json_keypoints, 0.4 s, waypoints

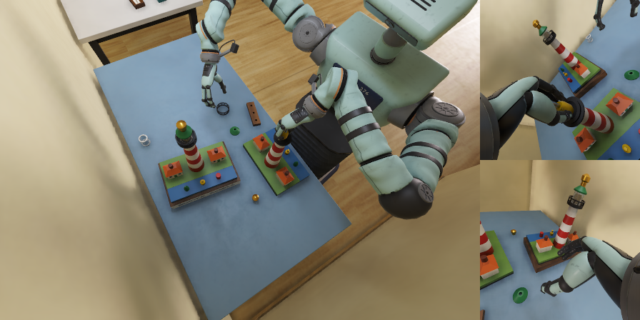R 461 -297 202, -13 42 -90, 96 29 0, 61, tips 13 3 104, 18 76 105, 3 76 105. L 406 -35 247, 0 1 -100, -97 26 0, 15, tips 13 -25 105, 18 -52 105, 3 -52 105. Base. Camera 749 113 819, -29 -27 -92, -76 65 5
{"right": {"points": [476.1, -346.9, 309.9, 422.2, -308.7, 201.9, 499.2, -284.9, 201.9], "thumb": [12.7, 2.9, 104.3], "index": [17.8, 76.2, 105.3], "middle": [3.4, 76.0, 105.2]}, "left": {"points": [405.7, -35.5, 366.8, 389.4, -30.3, 246.8, 423.0, -39.2, 246.9], "thumb": [13.0, -24.9, 104.5], "index": [18.5, -52.2, 105.2], "middle": [3.0, -52.3, 104.9]}, "base": [0.0, 0.0, 0.000]}

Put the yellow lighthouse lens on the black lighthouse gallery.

{"right": {"points": [476.0, -346.6, 309.8, 422.0, -308.5, 201.9, 499.1, -284.7, 201.9], "thumb": [12.0, 2.9, 104.3], "index": [17.8, 75.8, 105.3], "middle": [3.4, 76.5, 105.1]}, "left": {"points": [405.8, -35.5, 367.0, 386.0, -29.3, 247.0, 426.7, -40.1, 247.1], "thumb": [12.8, -20.8, 104.7], "index": [18.7, -56.3, 105.3], "middle": [3.0, -55.7, 105.1]}}
